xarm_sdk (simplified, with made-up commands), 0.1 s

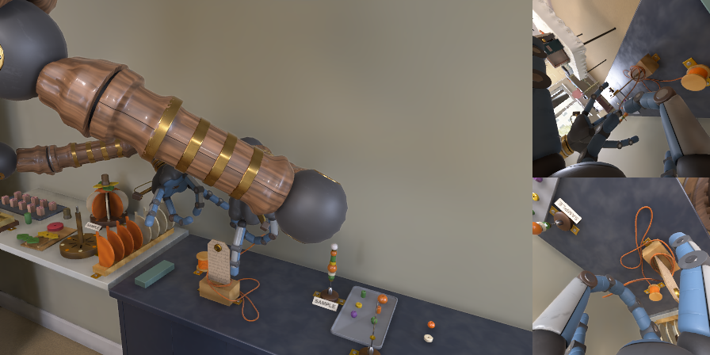R 659 -252 168, 25 6 -97, -10 99 4, 0, tips 0 -6 164, 115 0 177, 0 8 165, -115 0 177. L 607 -79 210, -19 -76 -63, -6 65 -76, 18, tips 0 19 163, 146 0 157, 0 -19 163, -146 0 158. Base. Camera -229 -818 746, 80 49 -35, 53 -85 3
right.set_servo_cartesian([659.5, -251.7, 168.3, 177.7, 14.8, -174.8])
right.set_gripper_position(0)
right.move_thumb(0.0, -5.7, 164.4)
right.move_index(115.4, 0.0, 176.9)
right.move_middle(0.0, 8.0, 164.6)
right.move_ring(-115.5, 0.0, 176.8)
left.set_servo_cartesian([607.3, -78.6, 210.2, -129.5, -9.8, 174.0])
left.set_gripper_position(77)
left.move_thumb(0.0, 18.7, 163.0)
left.move_index(146.4, 0.0, 157.0)
left.move_middle(0.1, -18.6, 162.8)
left.move_ring(-145.9, 0.0, 157.6)
base.move(0.0, 0.0, 0.0)

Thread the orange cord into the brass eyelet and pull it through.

right.set_servo_cartesian([646.6, -300.7, 152.1, 173.4, 14.9, -176.0])
right.move_thumb(0.0, 13.2, 146.4)
right.move_index(116.0, 0.0, 177.2)
right.move_middle(0.0, -19.9, 138.7)
right.move_ring(-116.0, 0.0, 177.3)
left.set_servo_cartesian([621.7, -114.1, 202.5, -129.3, -9.3, 173.9])
left.set_gripper_position(76)
left.move_thumb(0.0, 18.7, 163.1)
left.move_index(146.2, 0.0, 156.8)
left.move_middle(-0.3, -18.9, 163.0)
left.move_ring(-146.7, 0.0, 157.4)
base.move(0.0, -0.1, 0.0)
